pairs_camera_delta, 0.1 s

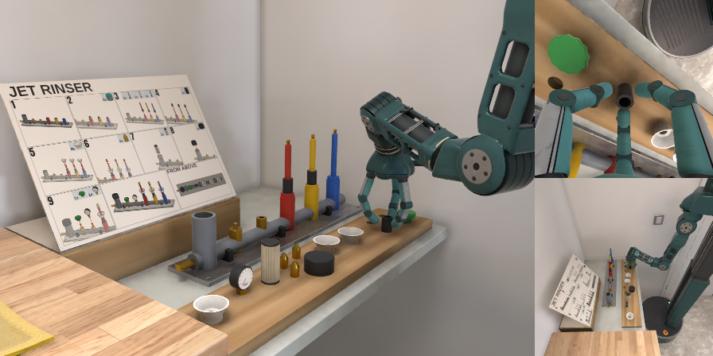R 258 85 1089, 0 97 24, -54 20 -82, 34, tips 0 -26 153, 22 13 153, -22 13 152. Base. Camera 382, 0 -97 -25

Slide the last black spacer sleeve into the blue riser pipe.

position x=+0 y=+0 z=+0 rotation rx=+0.1 ry=+0.0 rz=+0.0 grip=-1 thumb thumb_x=+0 thumb_y=+2 thumb_z=+0 index index_x=-2 index_y=-1 index_z=+0 middle middle_x=+1 middle_y=-1 middle_z=+1 | base forward=+0 left=+0 turn_left=+0.0
